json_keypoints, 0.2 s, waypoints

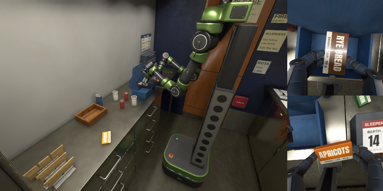R 487 -166 1016, 17 0 -98, 0 -100 0, 85, tips 0 -53 145, 12 48 147, -12 51 146. L 563 -6 996, 31 0 -95, 0 -100 0, 52, tips 0 35 145, 12 -33 147, -12 -34 147. Base. Camera 36 1093 1580, 38 -77 -51, -89 -45 2
{"right": {"points": [465.7, -166.5, 1134.1, 486.6, -113.4, 1016.2, 486.7, -218.5, 1015.8], "thumb": [0.0, -52.7, 145.1], "index": [11.5, 48.0, 146.5], "middle": [-11.5, 51.1, 146.2]}, "left": {"points": [525.9, -6.2, 1110.1, 562.8, -42.0, 995.9, 562.6, 29.8, 995.9], "thumb": [0.0, 35.4, 145.1], "index": [11.5, -33.5, 146.6], "middle": [-11.5, -33.6, 146.5]}, "base": [0.0, 0.0, 0.000]}

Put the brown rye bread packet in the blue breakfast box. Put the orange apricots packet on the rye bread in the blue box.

{"right": {"points": [465.6, -166.4, 1134.4, 486.5, -120.7, 1016.4, 486.6, -211.0, 1016.1], "thumb": [0.0, -42.3, 145.3], "index": [11.5, 38.6, 146.4], "middle": [-11.5, 41.1, 146.3]}, "left": {"points": [523.4, -7.0, 1059.7, 560.4, -35.3, 945.6, 560.2, 21.5, 945.5], "thumb": [0.0, 26.1, 143.5], "index": [11.5, -26.0, 145.5], "middle": [-11.5, -26.2, 145.5]}, "base": [-0.1, -0.1, 0.000]}
